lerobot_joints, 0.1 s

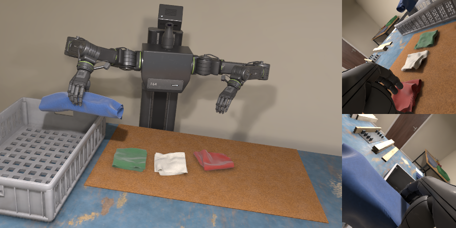R joints 122 57 -109 83 78 -67 41, 624 -379 263, 10 -3 -99, 97 -24 11, 58, tips 16 -2 105, 17 69 106, 3 68 106, -10 68 102, -23 64 91. L joints 94 83 -82 129 92 -52 8, 445 231 177, 13 -11 -99, -75 63 -17, 40, tips 13 -13 104, 18 -66 105, 3 -65 105, -11 -66 102, -23 -68 92. Torso joints 620. Base. Camera 1886 -225 807, -90 14 -41, 11 99 10
{"right_j1.pos": 122.0, "right_j2.pos": 57.4, "right_j3.pos": -108.5, "right_j4.pos": 83.0, "right_j5.pos": 78.1, "right_j6.pos": -66.9, "right_j7.pos": 41.3, "right_grip.pos": 72, "right_thumb_x.pos": 16.2, "right_thumb_y.pos": -2.0, "right_thumb_z.pos": 104.6, "right_index_x.pos": 17.2, "right_index_y.pos": 69.3, "right_index_z.pos": 105.5, "right_middle_x.pos": 3.4, "right_middle_y.pos": 68.4, "right_middle_z.pos": 105.6, "right_ring_x.pos": -10.3, "right_ring_y.pos": 68.0, "right_ring_z.pos": 102.4, "right_little_x.pos": -22.9, "right_little_y.pos": 64.3, "right_little_z.pos": 91.3, "left_j1.pos": 94.1, "left_j2.pos": 82.9, "left_j3.pos": -81.8, "left_j4.pos": 128.7, "left_j5.pos": 92.4, "left_j6.pos": -52.5, "left_j7.pos": 7.9, "left_grip.pos": 50, "left_thumb_x.pos": 12.7, "left_thumb_y.pos": -12.9, "left_thumb_z.pos": 104.4, "left_index_x.pos": 18.0, "left_index_y.pos": -65.6, "left_index_z.pos": 105.0, "left_middle_x.pos": 3.3, "left_middle_y.pos": -65.4, "left_middle_z.pos": 105.3, "left_ring_x.pos": -10.7, "left_ring_y.pos": -66.3, "left_ring_z.pos": 102.4, "left_little_x.pos": -23.2, "left_little_y.pos": -67.7, "left_little_z.pos": 91.8, "t1.pos": 620.3, "forward.pos": 0.0, "left.pos": 0.0, "turn_left.pos": 0.0}

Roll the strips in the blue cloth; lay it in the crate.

{"right_j1.pos": 122.0, "right_j2.pos": 57.4, "right_j3.pos": -108.5, "right_j4.pos": 83.1, "right_j5.pos": 77.9, "right_j6.pos": -66.9, "right_j7.pos": 41.4, "right_grip.pos": 54, "right_thumb_x.pos": 14.3, "right_thumb_y.pos": 34.1, "right_thumb_z.pos": 101.4, "right_index_x.pos": 17.0, "right_index_y.pos": 51.2, "right_index_z.pos": 102.4, "right_middle_x.pos": 3.9, "right_middle_y.pos": 56.6, "right_middle_z.pos": 102.6, "right_ring_x.pos": -9.8, "right_ring_y.pos": 63.6, "right_ring_z.pos": 102.1, "right_little_x.pos": -22.8, "right_little_y.pos": 62.5, "right_little_z.pos": 91.3, "left_j1.pos": 94.1, "left_j2.pos": 82.9, "left_j3.pos": -81.8, "left_j4.pos": 128.7, "left_j5.pos": 92.4, "left_j6.pos": -52.5, "left_j7.pos": 7.9, "left_grip.pos": 50, "left_thumb_x.pos": 12.7, "left_thumb_y.pos": -13.0, "left_thumb_z.pos": 104.4, "left_index_x.pos": 17.8, "left_index_y.pos": -65.1, "left_index_z.pos": 105.8, "left_middle_x.pos": 3.4, "left_middle_y.pos": -65.8, "left_middle_z.pos": 105.1, "left_ring_x.pos": -10.1, "left_ring_y.pos": -66.5, "left_ring_z.pos": 101.8, "left_little_x.pos": -22.9, "left_little_y.pos": -67.7, "left_little_z.pos": 91.9, "t1.pos": 620.5, "forward.pos": -1.9, "left.pos": -8.1, "turn_left.pos": 0.3}
